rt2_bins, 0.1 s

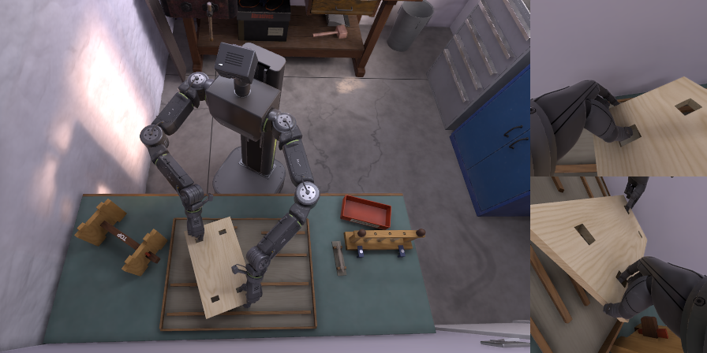R 591 97 110, 19 -17 -97, 66 76 0, 26, tips 13 13 104, 14 65 105, 6 37 53, -9 35 47, -18 35 43. L 715 391 109, 35 -31 -88, -66 -75 0, 26, tips 11 -14 104, 12 -66 105, 5 -38 53, -9 -35 47, -18 -35 43. Base. Camera 742 442 1306, -39 -17 -90, -49 87 5

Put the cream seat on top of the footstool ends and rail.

0 131 126 129 128 128 132 221 128 128 128 128 128 128 128 128 128 128 128 128 128 128 128 127 127 129 128 128 132 221 128 128 128 128 128 128 128 128 128 128 128 128 128 128 128 128 128 128
